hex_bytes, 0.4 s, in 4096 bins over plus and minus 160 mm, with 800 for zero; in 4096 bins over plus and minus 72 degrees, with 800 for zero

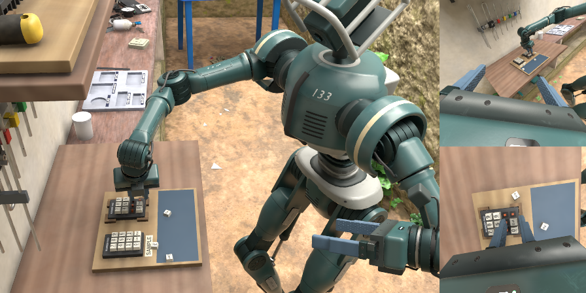R -200 825 881, -7 94 33, 98 0 20, 26. L 201 543 497, -84 30 46, 55 44 71, 110. Base. Camera 900, 2 60 80, 100 -3 0

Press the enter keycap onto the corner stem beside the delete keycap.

A588C49498AC7FE620C29800800800800800800000800800800
